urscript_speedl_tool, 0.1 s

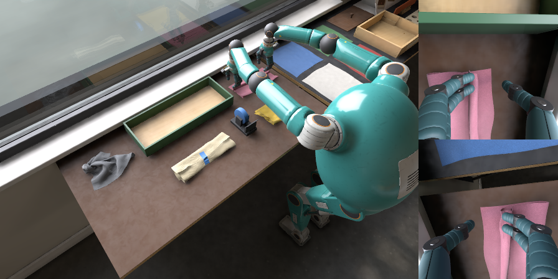R 291 1077 1352, -5 100 7, 57 8 -81, 48, tips 0 -33 145, 12 32 147, -12 32 147. L 105 1079 1217, -4 100 7, -57 -8 82, 48, tips 0 33 146, 12 -32 147, -12 -32 147. Base. Camera 1119, -2 80 60, 100 2 0

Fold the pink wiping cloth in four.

speedl(in_tool([0.000, 0.000, 0.000, 0.00, 0.00, 0.00]), a=5) # right
rq_move(159) # right
set_thumb([0.000, 0.000, 0.000]) # right
set_index([0.000, 0.000, 0.000]) # right
set_middle([0.000, 0.000, 0.000]) # right
speedl(in_tool([-0.002, 0.004, -0.005, 0.00, 0.00, 0.00]), a=5) # left
rq_move(157) # left
set_thumb([0.000, 0.000, 0.000]) # left
set_index([0.000, 0.000, 0.000]) # left
set_middle([0.000, 0.000, 0.000]) # left
set_base([0.000, 0.000, 0.00])
